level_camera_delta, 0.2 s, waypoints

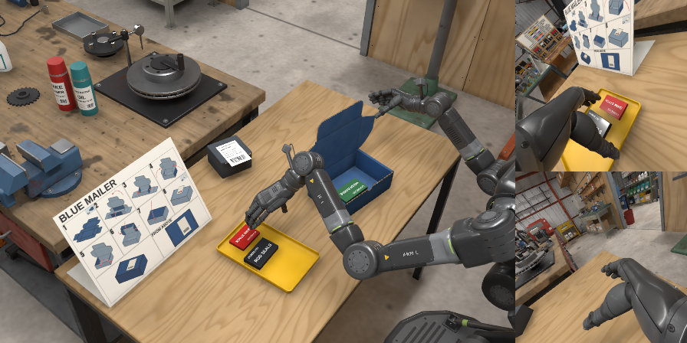R 418 1132 1577, -88 47 -1, -2 0 100, 96, tips 15 -10 124, 21 104 125, 4 103 126, -12 104 122, -28 102 103. L 30 1195 1110, -5 100 5, 93 3 37, 96, tips 15 12 123, 21 -105 124, 4 -106 125, -13 -107 122, -28 -104 103. Base. Camera 2093, 0 68 74, 100 0 0

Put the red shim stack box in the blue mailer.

R500500500t500500500i500500500m500500500r500500500 L468505492501471499500t500500501i500500500m500499500r500501500l500500500 B500500500
